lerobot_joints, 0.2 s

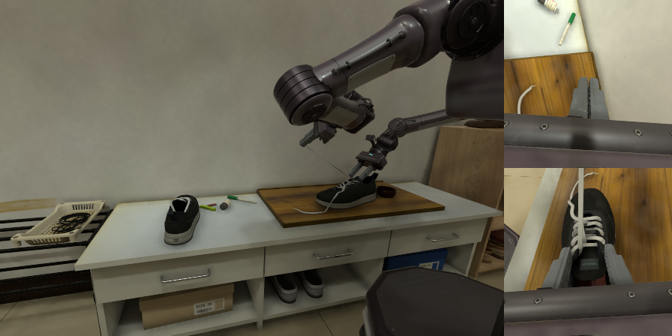R joints 59 26 -84 67 -49 24 -155, 493 31 532, -15 76 -64, 98 19 0, 41. L joints 14 63 -54 133 56 -87 -90, 458 304 683, 63 39 -67, 77 -30 56, 1. Torso joints 470. Base. Camera -331 704 808, 94 -25 -25, -25 -97 2
{"right_j1.pos": 58.6, "right_j2.pos": 25.6, "right_j3.pos": -84.3, "right_j4.pos": 67.2, "right_j5.pos": -49.2, "right_j6.pos": 23.9, "right_j7.pos": -154.8, "right_grip.pos": 37, "left_j1.pos": 14.0, "left_j2.pos": 63.4, "left_j3.pos": -53.8, "left_j4.pos": 133.3, "left_j5.pos": 55.8, "left_j6.pos": -86.9, "left_j7.pos": -90.3, "left_grip.pos": 1, "t1.pos": 470.2, "forward.pos": 0.0, "left.pos": 0.0, "turn_left.pos": 0.0}

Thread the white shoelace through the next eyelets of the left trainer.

{"right_j1.pos": 58.6, "right_j2.pos": 25.7, "right_j3.pos": -84.5, "right_j4.pos": 67.2, "right_j5.pos": -49.2, "right_j6.pos": 23.3, "right_j7.pos": -154.8, "right_grip.pos": 36, "left_j1.pos": 16.9, "left_j2.pos": 63.9, "left_j3.pos": -57.0, "left_j4.pos": 133.0, "left_j5.pos": 58.8, "left_j6.pos": -87.4, "left_j7.pos": -91.9, "left_grip.pos": 0, "t1.pos": 469.4, "forward.pos": 0.1, "left.pos": 0.0, "turn_left.pos": 0.0}
